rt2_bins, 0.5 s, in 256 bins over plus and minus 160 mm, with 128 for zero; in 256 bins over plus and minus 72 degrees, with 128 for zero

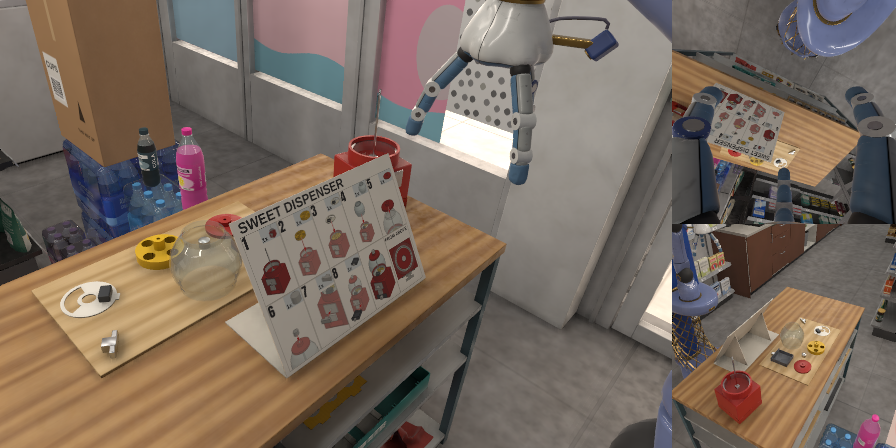R 371 -28 526, 0 0 -100, 0 100 0, 142, tips 0 -82 147, 71 41 147, -71 41 147. Base. Camera 81 468 766, 60 -57 -56, -66 -75 5

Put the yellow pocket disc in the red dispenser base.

0 128 128 128 128 128 128 0 128 128 128 128 128 128 128 128 128 144 129 129
